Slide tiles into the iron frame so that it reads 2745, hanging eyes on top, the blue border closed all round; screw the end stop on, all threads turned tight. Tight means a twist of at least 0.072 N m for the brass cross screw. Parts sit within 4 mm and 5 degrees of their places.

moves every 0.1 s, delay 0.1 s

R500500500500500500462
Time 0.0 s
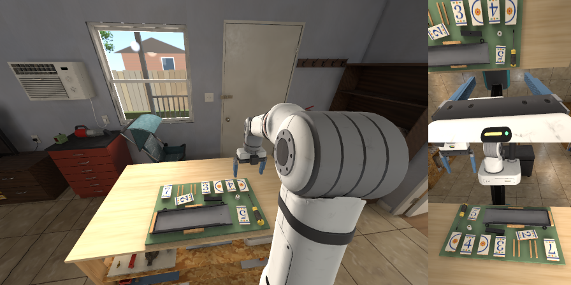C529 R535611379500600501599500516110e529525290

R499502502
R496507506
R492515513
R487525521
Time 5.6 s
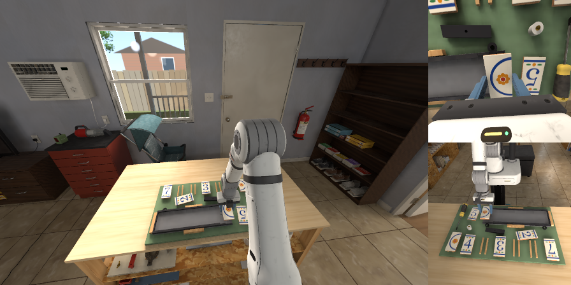C529 R514678381499600509599500512054e521541327

R500499500
hold
hold
R499504500
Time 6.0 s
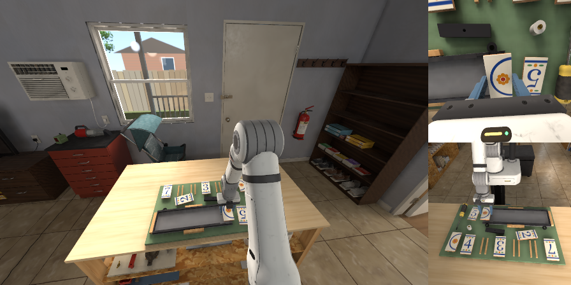C529 R514678381499600509599500512054e521541327

R499507499501500501500
R499508497
R500506496500500500500
R500506497497500499500
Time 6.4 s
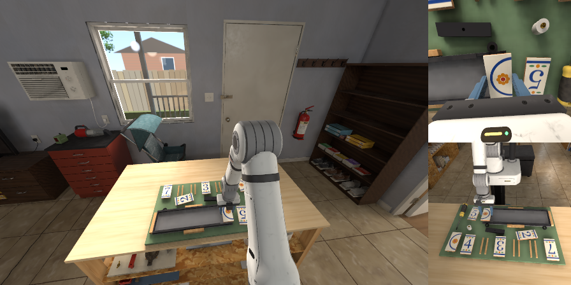C529 R513680381498599510599501512054e521542329

R500506499493500499500
R500507499492500499500
R500506500494500499500
R500503500497499500500
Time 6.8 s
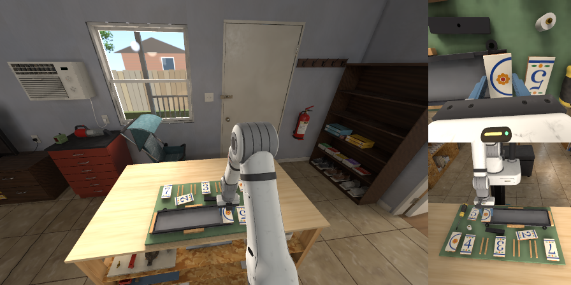C529 R513683380499600503599500512054e520544332

hold
hold
R500502500500500500500
hold
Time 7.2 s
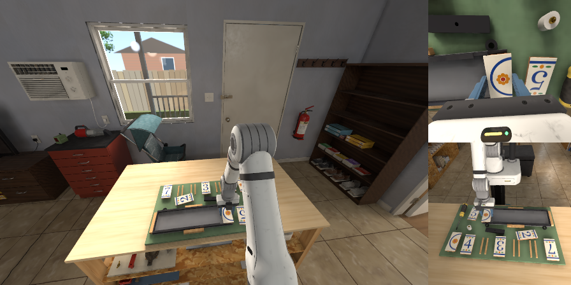C529 R513683381500600500599500513054e520545333

hold
hold
R494501499
R486501499
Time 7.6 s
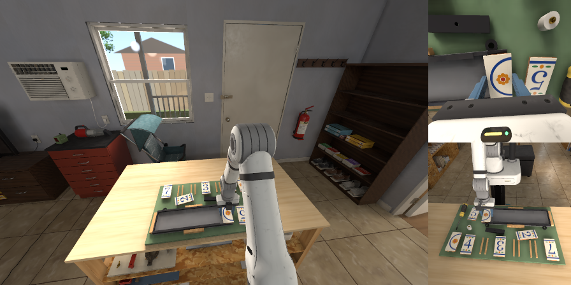C529 R513683381500600500599500513054e519545333

R478501497
R473501497
R471501496
R470501497
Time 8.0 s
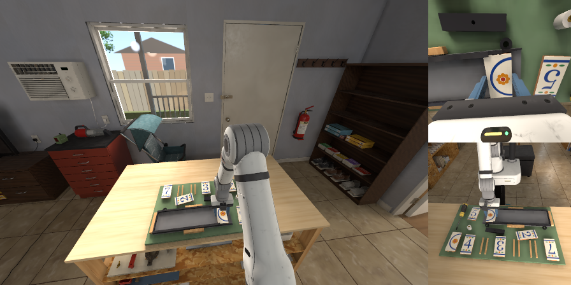C529 R503683379500600500599500513054e514545332

R474501497
R480501497500500501510
R488501498500500501507
hold
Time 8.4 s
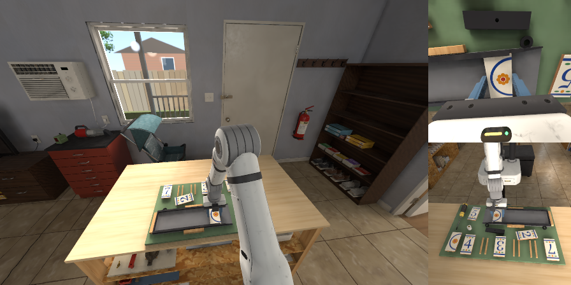C529 R496683378500600500599500513059e510545332

R498500500500500500500
hold
hold
hold
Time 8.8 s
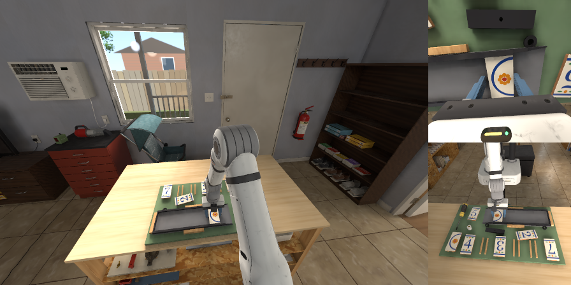C529 R495684378500600500599500513061e509546332

R501493500
R500485501
R498474502500497500500
R493468504500492500500
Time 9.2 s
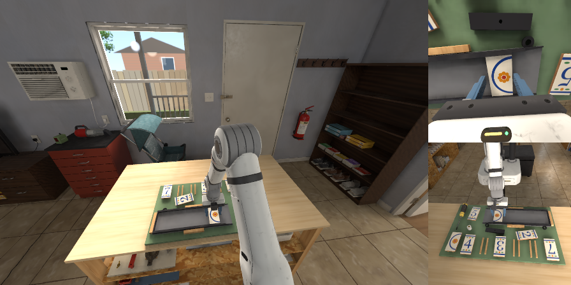C529 R495680378500600500599500513061e510544330

R484473510500480499500
R474483517500469499511
R467494522500460499500
R465498524500457499500
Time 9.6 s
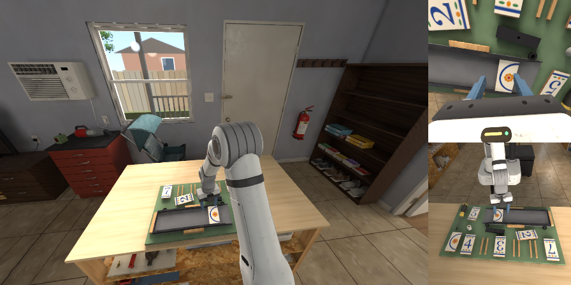C529 R486670384501600500587499550070e507542326

R465500523500456498500
R464500523499457498500
R464501523499456498500
R464500524499456499500
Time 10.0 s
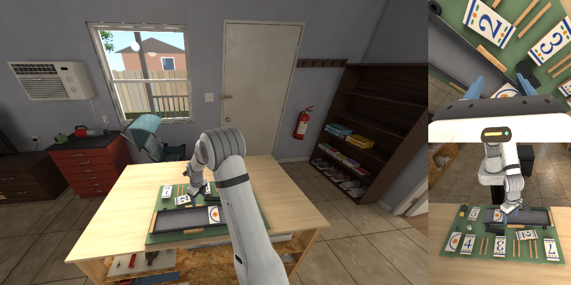C529 R471670394504600501543498590072e499549331

R464500523499457499500
R465501523499458499500
R469504521499462498500
R473507517499467499500
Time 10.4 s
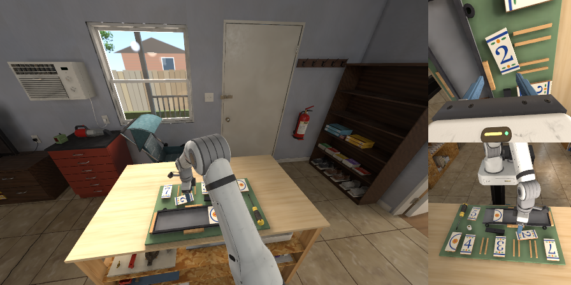C529 R457671403505600502487499599072e491557337

R482509511499478499500
R490510506500487500500
R497507503
R499503501
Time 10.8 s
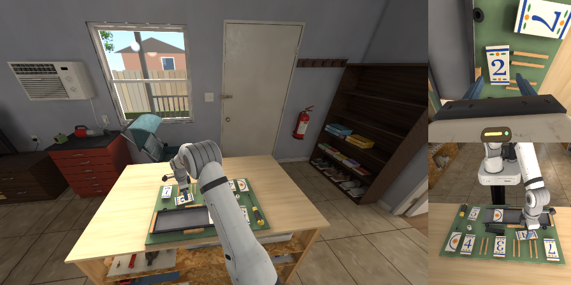C529 R452675406506600502465500594072e488562339

hold
hold
R498500498502501501500
R496501496504501503500
R494504495506502505500
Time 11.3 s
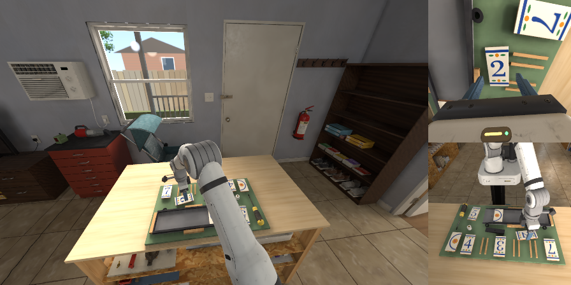C529 R451675405504600505466497594072e488561338

R494507495506502505500
R496513497505502504500
R497516499
R499517501501500501500
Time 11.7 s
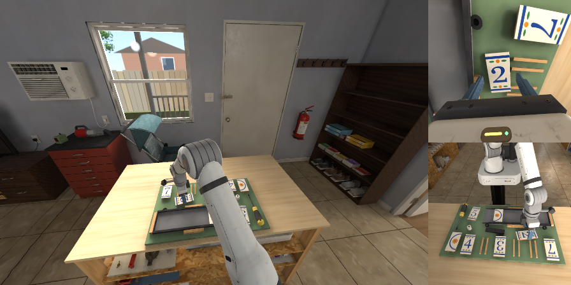C529 R450679404499599511468489594072e488560337

R499514502
R500509501
hold
hold
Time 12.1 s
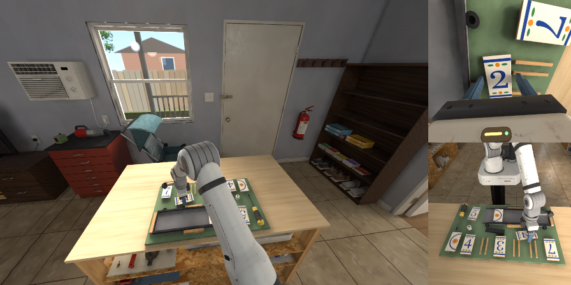C529 R449684404499599512468489594072e486563339

R500499500500500500473
R500500500
hold
hold
hold
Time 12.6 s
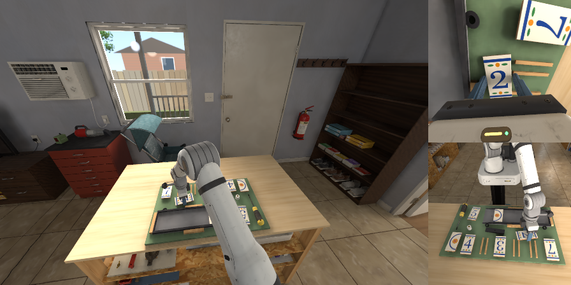C529 R449684404499599511468489594055e486563339

hold
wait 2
R500493500
R501485500
R504472499500503501500
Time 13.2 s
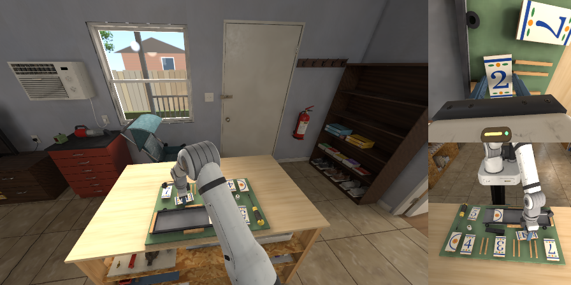C529 R449681404499599511468489594054e487561338

R510466496500508501500
R523471491500518502500
R535483487499528503500
R544494484499535504500
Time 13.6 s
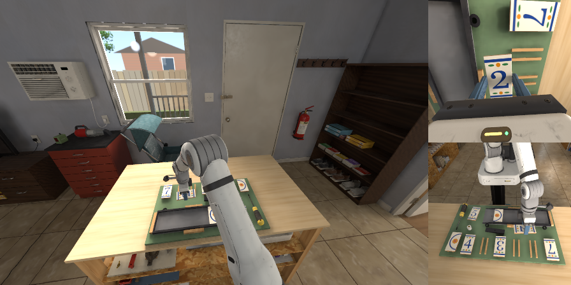C529 R458671402498599512490488599054e494552333

R547498483499537504500
R548499481499538503500
R548499482499538503500
R548500482499538504500
